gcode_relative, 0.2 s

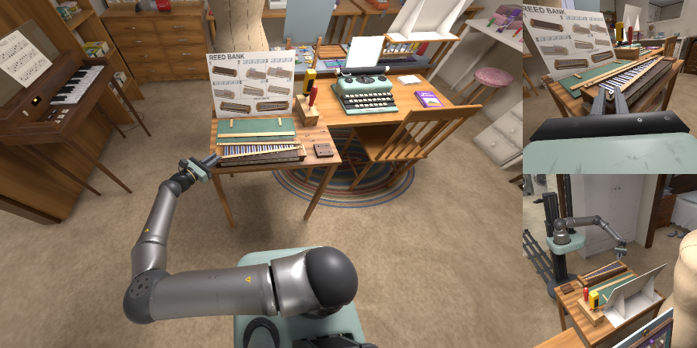R 538 286 826, 71 -70 -9, -70 -71 0, 15. Camera 4 143 1447, 57 -5 -82, -10 -100 0

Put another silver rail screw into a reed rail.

G91 G1 X-0.1 Y-0.5 Z1.0 A0.0 B0.0 C0.0 S22.8
